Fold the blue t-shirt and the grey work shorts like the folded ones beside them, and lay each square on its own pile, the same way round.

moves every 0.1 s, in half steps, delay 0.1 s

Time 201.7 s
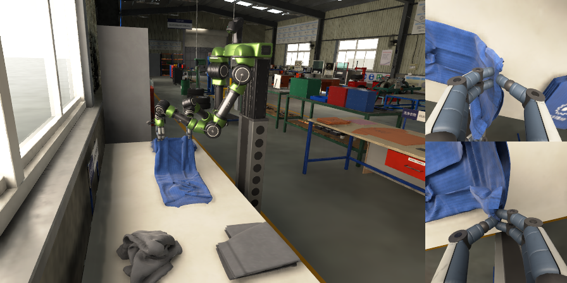C516 R463629716500600499489501599000t500495641i512507644m488505643e513613790 L415628701500600500450501587000t500507642i512489645m488491645e504604682

B500518500
B500529500
B500538500
B500547500
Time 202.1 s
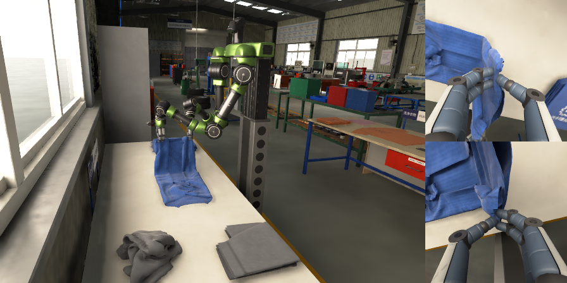C516 R465629709500600499489501599000t500495641i512507644m488505643e515613783 L417628694500600499450501587000t500507642i512489645m488491645e506604676

R503498495 B500554500
B500559501
B500563501
B500566500
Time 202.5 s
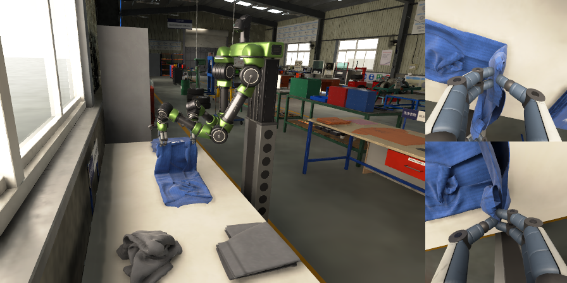C516 R473629685500600500489500599000t500495641i512507644m488505643e522613762 L425628670500600500450501586000t500507642i512489645m488491645e513604654

B500567500
B500565500
B500562500
B500558500
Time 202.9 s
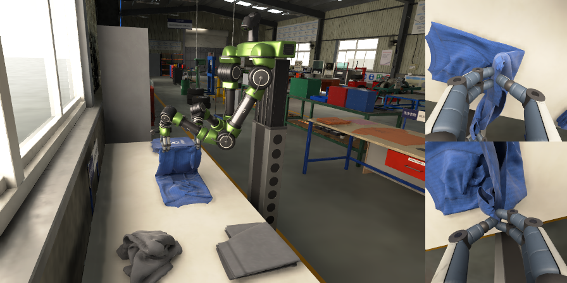C516 R483629654500600500489500599000t500495641i512507644m488505643e533613728 L435628639500600500450500587000t500507642i512489645m488491645e524604621

B500553501
B500546501
B500537500
B500527500
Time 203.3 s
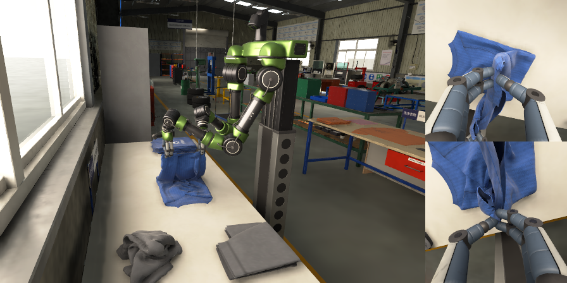C516 R490629634500600500489500599000t500495641i512507644m488505643e540613708 L442628619500600500450500586000t500507642i512489645m488491645e531604601

B500517500
hold
hold
hold
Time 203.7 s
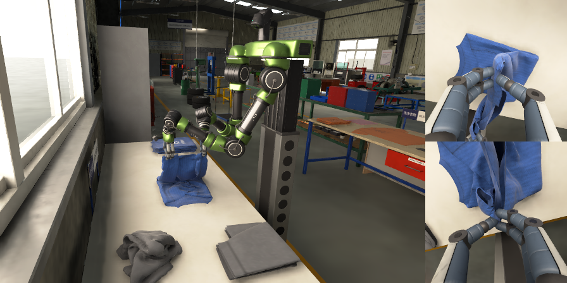C516 R491629631500600500489500599000t500495641i512507644m488505643e541613704 L443628615500600500450500586000t500507642i512489645m488491645e532604597

hold
hold
hold
hold
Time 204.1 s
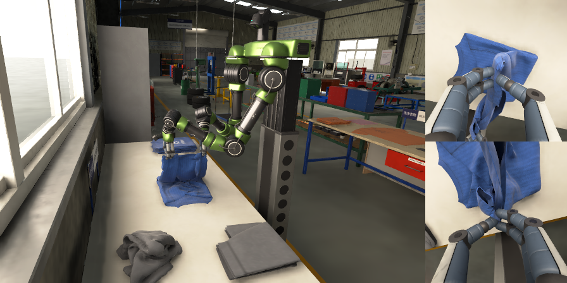C516 R491629631500600500489500599000t500495641i512507644m488505643e541613705 L443628616500600500450500586000t500507642i512489645m488491645e532604597

hold
hold
hold
hold
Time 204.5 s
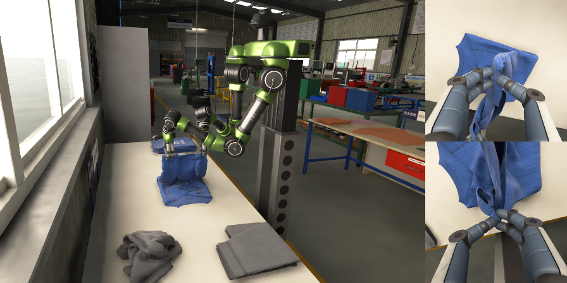C516 R491629631500600500489500599000t500495641i512507644m488505643e541613704 L443628616500600500450500586000t500507642i512489645m488491645e532604597

hold
hold
R505506493503500500500 L504506492504500502500
R509514485507500502500 L506514485507500502500
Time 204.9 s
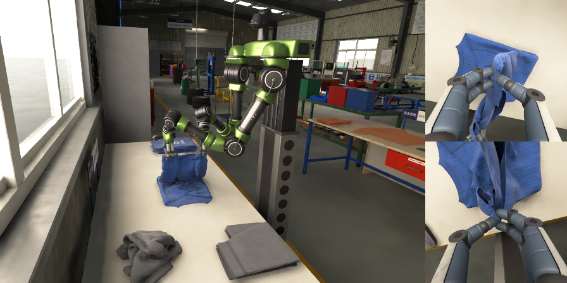C516 R491629631500600500489500599000t500495641i512507644m488505643e541613704 L443629616500600500450500586000t500507642i512489645m488491645e532604597

R511524478510500502500 L509524477510500502500
R513528471511500504500 L513528471511500504500
R513534469512498505500 L513534469512500505500
R515536464515498506500 L513538466515500506500
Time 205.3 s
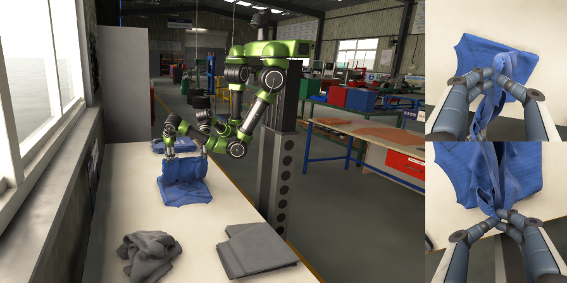C516 R492633627498600506489494599000t500495641i512507644m488505643e539613703 L444633612498600506450494586000t500507642i512489645m488491645e536606595

R516540466515498506500 L514542463516502507500
R516544463517498504500 L515544462518502506500
R516548463518498506500 L514546460518500506500
R518550462518500506500 L514550460518500506500
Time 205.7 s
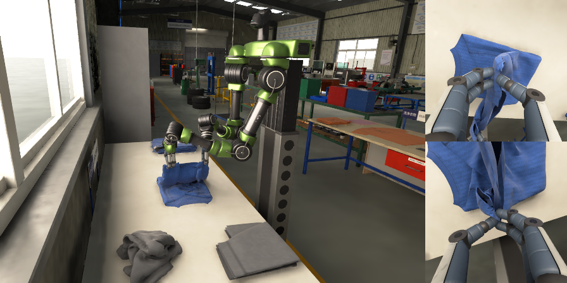C516 R494640621495599515488484598000t500495641i512507644m488505643e536613699 L446640606495599515451484586000t500507642i512489645m488491645e541608592

R518552462518500506500 L512552461519500508500
R518552462518498506500 L514554460519502508500
R516554463519498508500 L512556461519500508500
R518556465519498508500 L512556461519500508500
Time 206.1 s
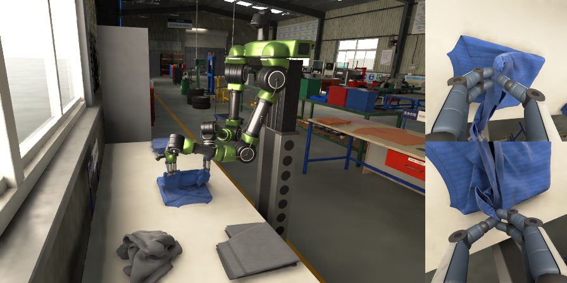C516 R497649615492596526488474596000t500495641i512507644m488505643e534613694 L447648600491596525452474584000t500507642i512489645m488491645e545609589

R517558468519498508500 L512556464519500508500
R517556468518498506500 L513556466519502508500
R516556469518500506500 L512556467519502508500
R514554473517500504500 L511554470518500506500
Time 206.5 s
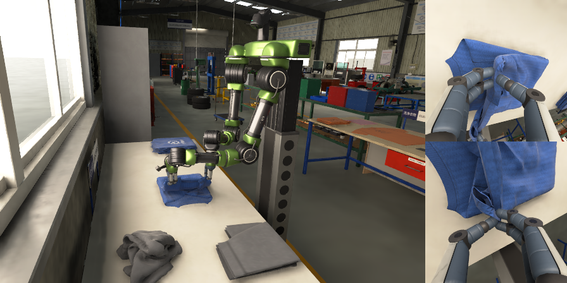C516 R499658610488593536489463592000t500495641i512507645m488505643e532612687 L449658594488593536454463581000t500507642i512490645m488491645e546609587

R512552474517498504500 L510552474516500507500
R511550478517498504500i500480490 L508550478515500506500
R509546480515498506500 L508548481515500506500
R507544484512500505500 L507546484514500504500
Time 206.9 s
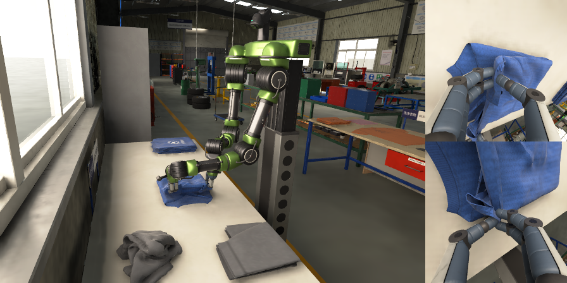C516 R500666607485588545489454588000t500495641i512507645m488504643e531611680 L450666590485588544455454577000t500507642i512490645m488491645e545609584

R507540486511500504500t500521487 L505540488512500505500
R507534489510500502500 L505534491509500505500
R505524493 L503522495
L503512497
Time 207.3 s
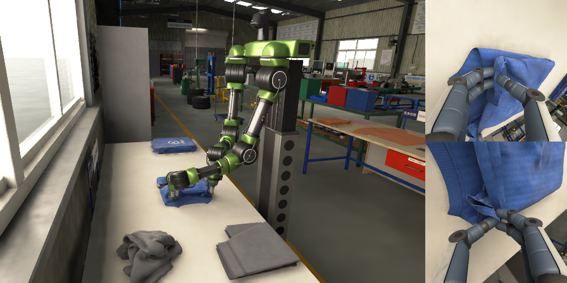C516 R501672604484585550490448585000t500495641i512507645m488504643e531610675 L451672588483585550457448574000t500507642i512490645m488491645e543608582

hold
hold
hold
hold
hold
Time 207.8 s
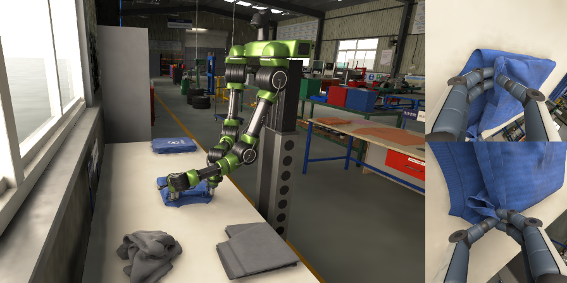C516 R501673604484585550490448585000t500495641i512507645m488504643e530609675 L451673588483585550457448574000t500507642i512490645m488491645e543608582

R501498504
hold
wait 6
R500500500504500502500 L503500500504502502500
R503502497 L502502496507502502500
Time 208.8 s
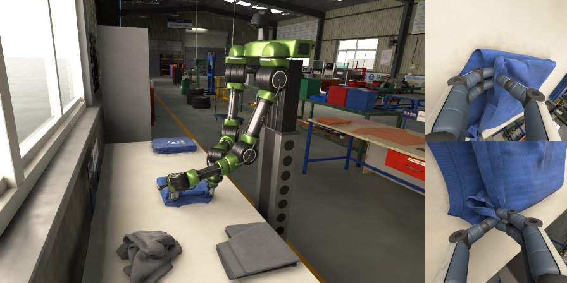C516 R501672604484585550490448585000t500495641i512507645m488504643e530609675 L451673588483585550457448574000t500507642i512490645m488491645e543608582

R503502495507500502500 L502502490510500502500
R505502496505500503500 L503504487513500503500
R505502496507500502500 L504506486514500504500
R505502496505500503500 L504506486514500504500
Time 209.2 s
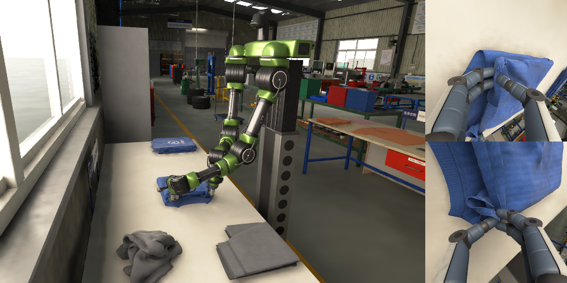C516 R502673604483583553491445583000t500495641i512507645m488504643e530609673 L451673587482582555458443571000t500507642i512490645m488491645e541607580

R502502496504500502500 L503504487512500505500
R502502499504500502500 L502504490511500504500
R502500499
hold
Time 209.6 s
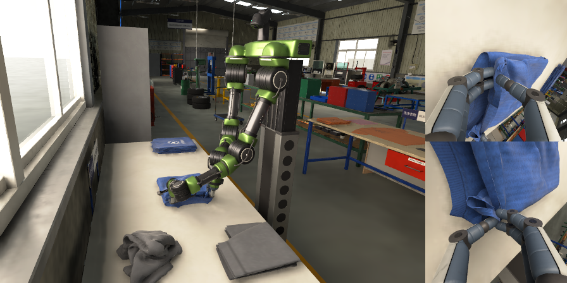C516 R502673603482581555491443581000t500495641i512507645m488504643e530608670 L451674585480577560460438567000t500507642i512490645m488491645e539605577

hold
L503498500
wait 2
R501498502
R503498500t500515492i500485493m500489495 L502498499t500484492i500515493m500514494
R502496499t500500499i500498498m500502500 L502496499t500498499i500504498m500502499
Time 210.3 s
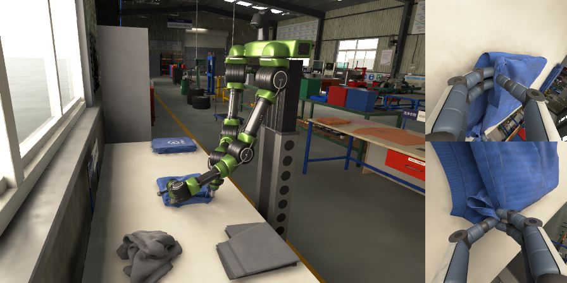C516 R502673603482581556491442581000t500495641i512507645m488505643e530608670 L452674584480577561460437566000t500507642i512490645m488491645e538605577

Rt500490504i500507501m500510503 L502496499t500510503i500494501m500493502
Rt500483504i500513501m500516503 L502496499t500514504i500490502m500489502
R503498500t500485504i500511502m500512503 L503496500t500513504
Rt500489501i500510501m500510501 L502496499t500509502i500492501m500492501
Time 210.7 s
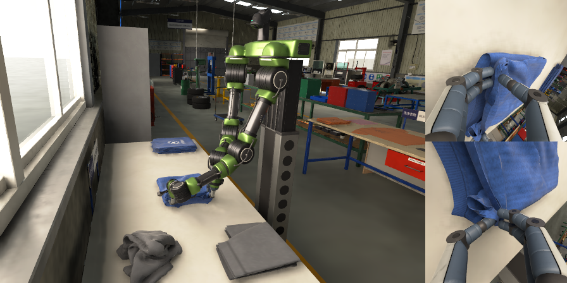C516 R502673602482581556491442581015t500484645i512515646m488515646e530608669 L452674584480577561460437566017t500517645i512484646m488484646e538605576

R503498500t500495501i500505501 L504496499t500504500i500496500m500496500
Rt500496500i500505500m500505500 L503496497t500503500i500496500m500496500
Rt500496500i500504500m500504500
R503498500i500504500m500504500 L502496499t500504500i500496500m500496500
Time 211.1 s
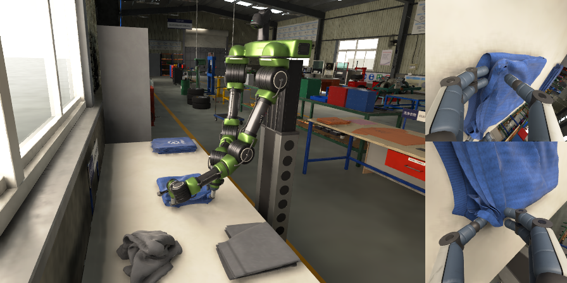C516 R502673602482581556491442581030t500476646i512523647m488523647e530608669 L452674583480577561460437566029t500524646i512478647m488478647e538605576

R502496499 L502494499
R503488497497500500500 L503488497497500500500
R503480495494500499500 L505480493494500499500
R505472493492500496500 L506470492490500498500
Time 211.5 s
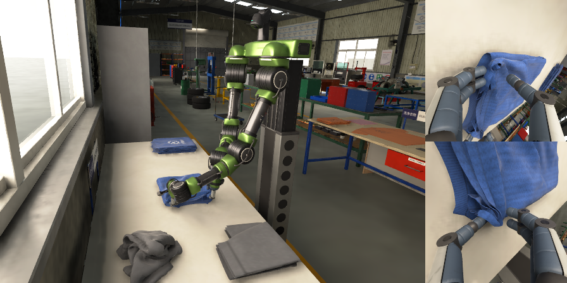C516 R502672601482581555491443582036t500473645i512526647m488526647e530608669 L452673582480577560459437567036t500527646i512475647m488475647e539605577

R505464491489500496500 L507462489489500496500
R505458488486500496500 L507456486486500496500
R506454485486500496500 L507454484486500496500
R507454484485500494500 L507454484486500496500
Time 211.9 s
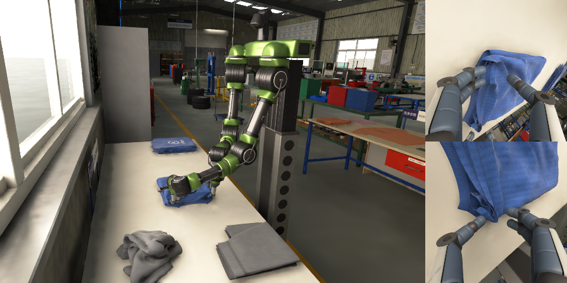C516 R503667599483585550490448585036t500473645i512526647m488526647e530608671 L453667580482581555458442570036t500527646i512474647m488474647e543607578

R506456485486500496500 L507454484486500496500
R505460488489500496500 L507460486486500496500
R505466491490500498500 L507466489489500496500
R503478495493500498500 L505478493
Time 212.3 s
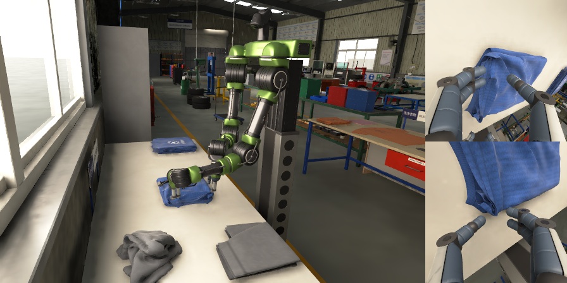C516 R504661597485588544489454588036t500473645i512526647m488526647e530609672 L454661577483585550457448574036t500527646i512474647m488474647e544608579

hold
hold
hold
B500499500
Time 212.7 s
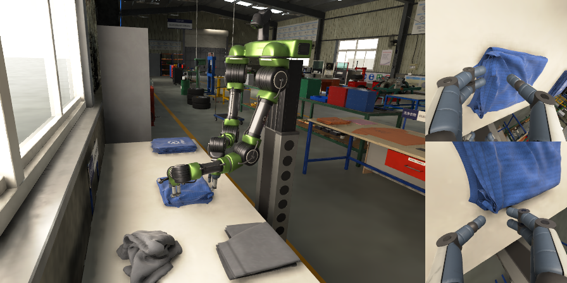C516 R504658596486590542489457589036t500473645i512526647m488526647e530609672 L454659576484587548457451575036t500527646i512474647m488474647e545608580

B500493500
R503498503 B500480500
B500465501
B500453501
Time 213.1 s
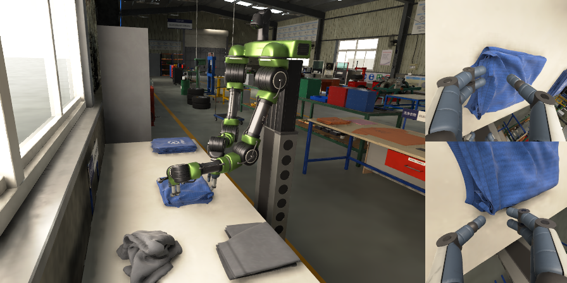C516 R503658600486590542489456589036t500473645i512526647m488526647e529609676 L453659580484586548457450575036t500527646i512474647m488474647e544608583

B500445500
B500440500
B500440501
B501444501
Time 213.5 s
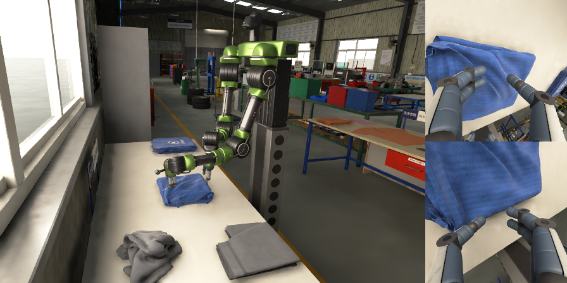C516 R495658625486590541488457590036t500473645i512526647m488526647e522609698 L445659605484587547456451576036t500527646i512474647m488474647e537608605

B501452501
B500462501
B500475500
L505498496 B500489500
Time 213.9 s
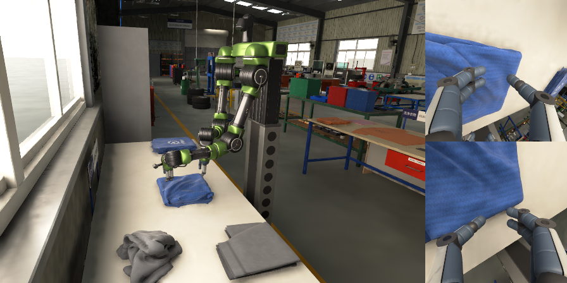C516 R488658644486590541488457590036t500473645i512526647m488526647e514609719 L438659624484587547456451575036t500527646i512474647m488474647e529608627

hold
hold
hold
hold
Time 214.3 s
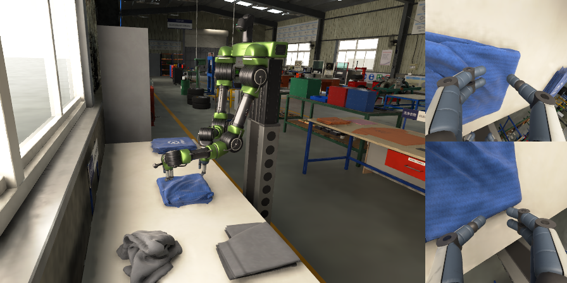C516 R489658643486590542488457589036t500473645i512526647m488526647e514609720 L439659623484586548456451575036t500527646i512474647m488474647e529608627

hold
R496498517493502498500t500502500i500498500m500498500 L497498518493502498500t500499500i500501500m500501500 B500500500
R493498524486502499500t500505499i500496499m500496499 L493498526486504496500t500495499i500504499m500504499
R489498530480504498500t500502500i500498500m500498500 L491498533479508497500t500499500i500501500m500501500
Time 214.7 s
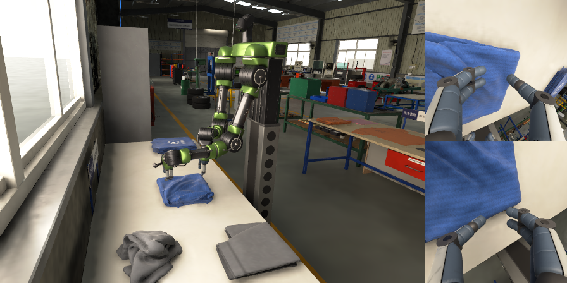C516 R488658645487591539488459591033t500475645i512524646m488525646e514609722 L438659625485588545456453577034t500526646i512475647m488475647e529608628

R486498540477504498500t500506498i500495499m500495499 L489496543475510495500t500499500i500501500m500501500
R483500545473504496500t500499500i500501500m500500501 L487496550472510494500
R481500549472504494500m500501500 L485498554471510493500
R481502552471504496500t500497501 L485498557468512493500
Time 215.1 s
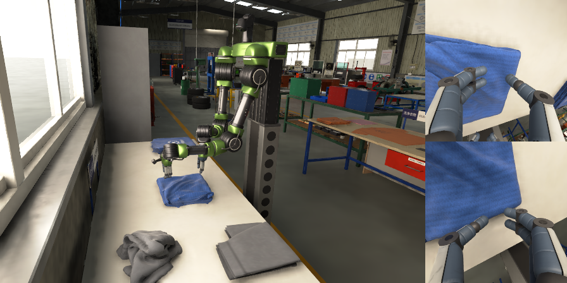C516 R485658650489596527490472596030t500477645i512523646m488523647e516612734 L436659631490594533460466585032t500525646i512476647m488476647e528608632

R481502552469506497500m500501500 L485500557466512494500
R481502552468506495500 L486500558465512492500
R481504552468506495500 L486500558465512492500
R480504555466506494500 L484500560464514494500
